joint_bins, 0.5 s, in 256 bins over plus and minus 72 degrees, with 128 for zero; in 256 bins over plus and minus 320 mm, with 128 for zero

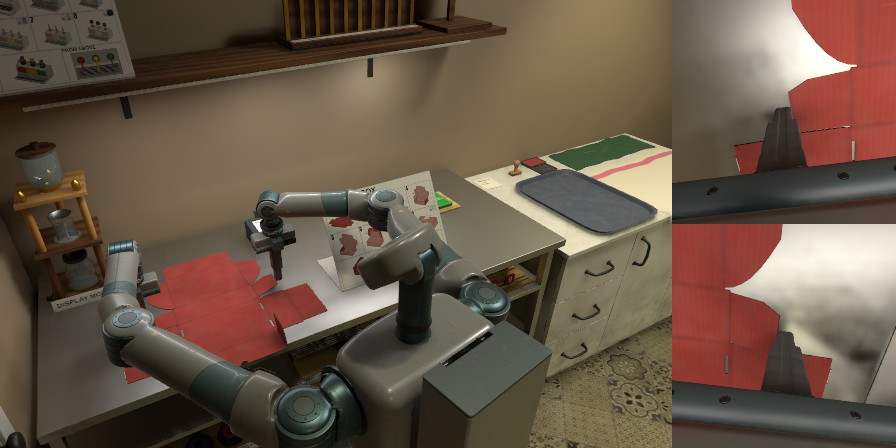R joints 97 16 -94 68 -83 91 -117, 724 -80 902, 0 -1 -100, -18 -98 1, 0. L joints 94 28 -96 49 95 -89 10, 795 332 872, 0 1 -100, -17 -99 -1, 0. Torso joints 594. Base. Camera -422 518 1871, 69 -50 -52, -60 -80 -3

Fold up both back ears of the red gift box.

119 133 143 133 132 103 127 0 128 128 128 128 128 128 128 0 128 128 128 128
